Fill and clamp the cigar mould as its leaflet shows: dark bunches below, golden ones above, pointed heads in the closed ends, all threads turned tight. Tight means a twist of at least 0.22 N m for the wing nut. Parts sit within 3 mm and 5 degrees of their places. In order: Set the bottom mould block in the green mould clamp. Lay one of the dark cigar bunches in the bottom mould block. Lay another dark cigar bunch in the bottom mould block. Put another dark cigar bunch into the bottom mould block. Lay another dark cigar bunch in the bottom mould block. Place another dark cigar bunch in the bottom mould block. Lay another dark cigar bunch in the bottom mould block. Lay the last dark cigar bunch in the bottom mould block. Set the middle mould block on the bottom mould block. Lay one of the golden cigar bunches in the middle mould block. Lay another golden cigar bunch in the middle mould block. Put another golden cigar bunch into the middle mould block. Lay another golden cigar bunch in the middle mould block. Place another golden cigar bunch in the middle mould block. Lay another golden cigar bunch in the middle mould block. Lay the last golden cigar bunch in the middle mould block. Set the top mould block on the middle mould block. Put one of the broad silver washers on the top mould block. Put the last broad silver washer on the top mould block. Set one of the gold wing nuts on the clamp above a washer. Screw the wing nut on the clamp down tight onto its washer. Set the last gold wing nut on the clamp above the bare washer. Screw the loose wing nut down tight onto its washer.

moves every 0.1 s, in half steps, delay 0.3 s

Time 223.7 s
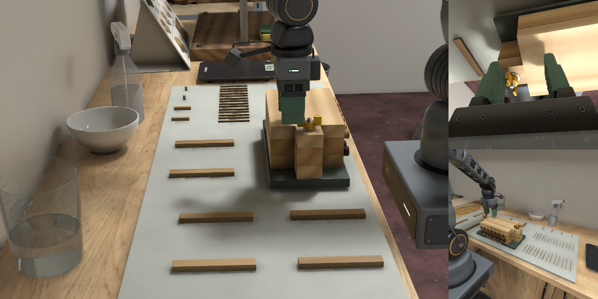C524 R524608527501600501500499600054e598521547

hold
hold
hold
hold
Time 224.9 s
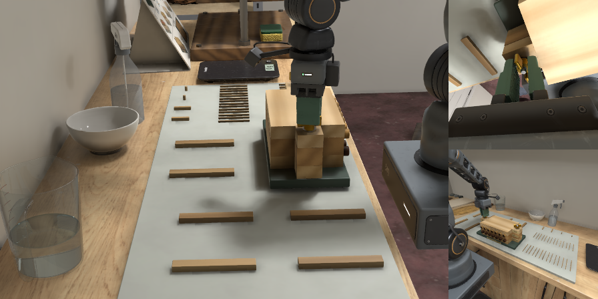C524 R531608521500600500527500596016e603520548

R500500500500542500505
R500500500500538500500
R500500500500538500500
R500500500500538500500
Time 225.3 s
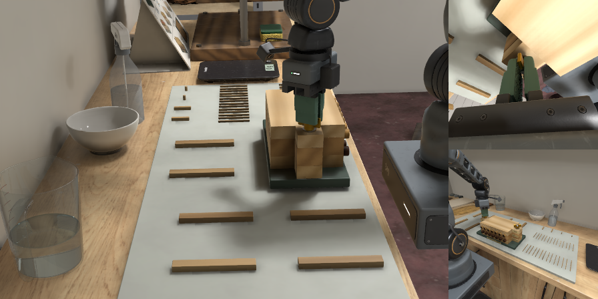C524 R531608522500600501561499579008e603520548

R500500500500540500500
R500500500500540500500
R500500500498538501500
R500500500498538501500
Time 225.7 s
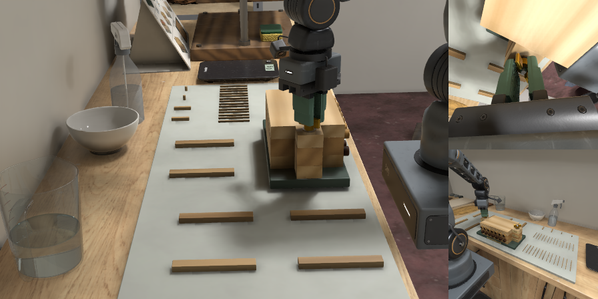C524 R531608522500600501580499559015e603520548

R499500498500538500500
R501500497500530500500
R500500500500498500500
hold
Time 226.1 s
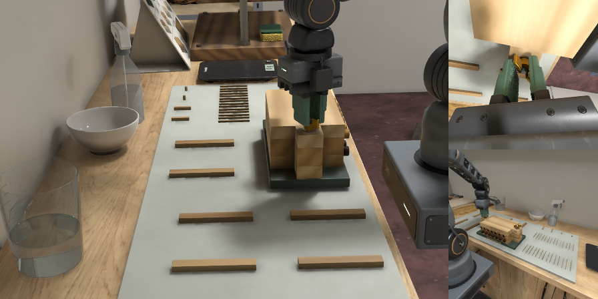C524 R531608522500600500593500536019e603520548

hold
hold
hold
R499500498500502500513
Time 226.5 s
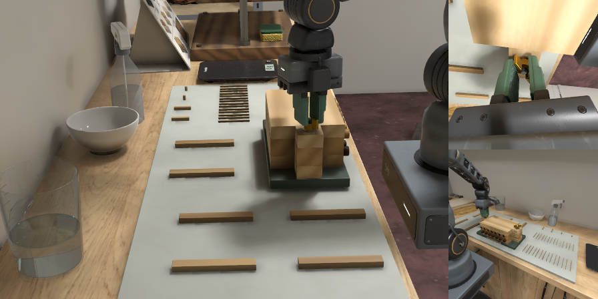C524 R531608522500600501595500531017e603520548

hold
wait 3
R500500500
R501498502500500500526
R501480502
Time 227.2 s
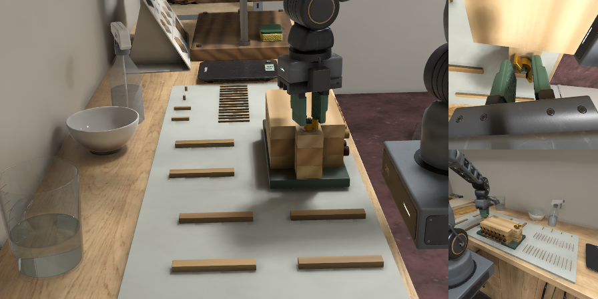C524 R531608522500600501595500530029e603520548

R500456500
R500432500
R500420500
R500426500
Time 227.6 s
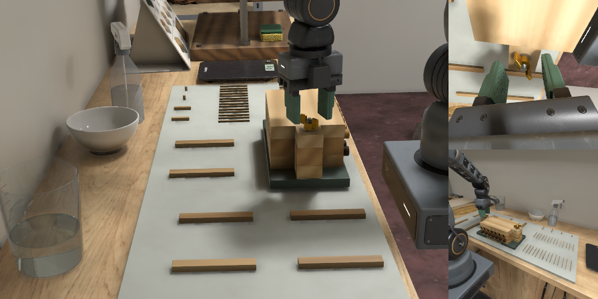C524 R531605522500600501595500530052e604520548

R500446500
R500472500
hold
R500498500
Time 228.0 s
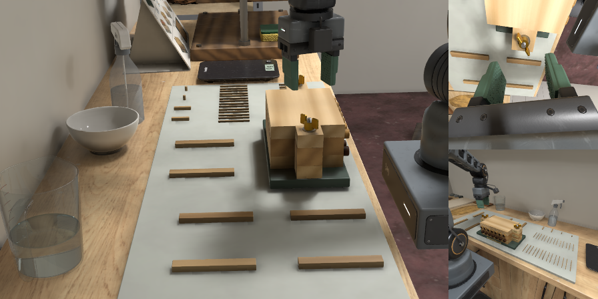C524 R531590522500600501595500530056e609520550

hold
hold
hold
hold
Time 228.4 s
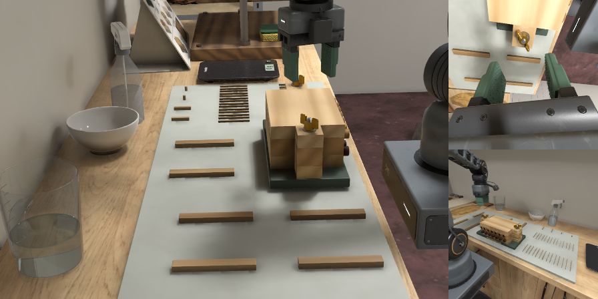C524 R531588522500600501595500530056e609520550

hold
hold
hold
hold
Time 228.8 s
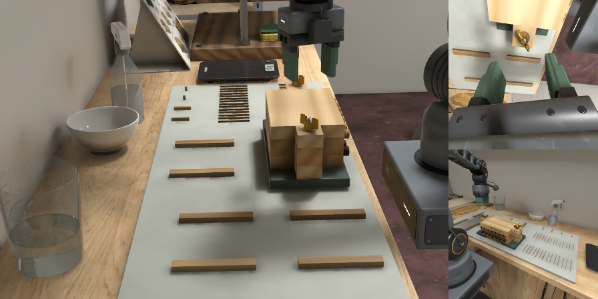C524 R531588522500600501595500530056e609520550

hold
hold
hold
hold
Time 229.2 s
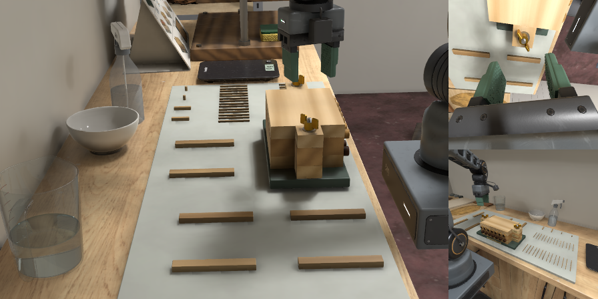C524 R531588522500600501595500530056e609520550

done
